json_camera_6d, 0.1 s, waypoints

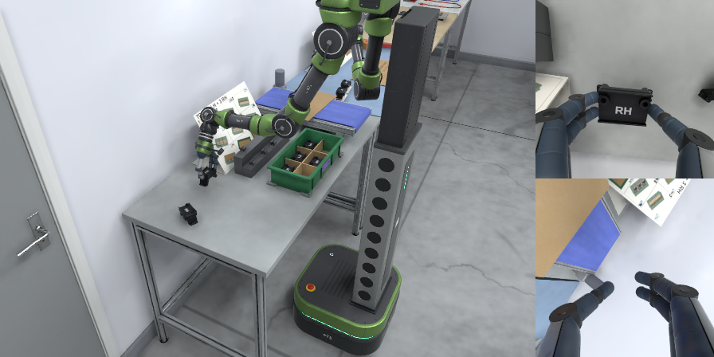R 251 -609 2290, -86 31 40, -50 -37 -78, 28, tips 0 -23 146, 12 22 146, -12 22 146. L -258 -31 1911, 1 82 58, -44 52 -73, 65, tips 0 40 145, 12 -42 147, -12 -42 147. Base. Camera 2032, -1 -81 -58
{"right": {"position": [0.251, -0.609, 2.290], "rotation": [0.089, 0.876, -0.474, -0.499, -0.373, -0.783], "gripper": 0.028, "thumb": [0.000, -0.023, 0.146], "index": [0.012, 0.022, 0.146], "middle": [-0.012, 0.022, 0.146]}, "left": {"position": [-0.258, -0.031, 1.911], "rotation": [0.899, 0.246, -0.362, -0.438, 0.523, -0.732], "gripper": 0.065, "thumb": [0.000, 0.040, 0.145], "index": [0.012, -0.042, 0.147], "middle": [-0.012, -0.042, 0.147]}, "base": [0.000, 0.000, 0.000]}

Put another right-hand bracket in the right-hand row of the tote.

{"right": {"position": [0.251, -0.609, 2.290], "rotation": [0.087, 0.874, -0.477, -0.504, -0.375, -0.778], "gripper": 0.028, "thumb": [0.000, -0.023, 0.145], "index": [0.012, 0.022, 0.146], "middle": [-0.012, 0.022, 0.146]}, "left": {"position": [-0.204, -0.083, 1.874], "rotation": [0.966, 0.179, -0.186, -0.257, 0.581, -0.772], "gripper": 0.050, "thumb": [0.000, 0.027, 0.143], "index": [0.012, -0.031, 0.146], "middle": [-0.012, -0.031, 0.146]}, "base": [0.000, -0.001, 0.000]}
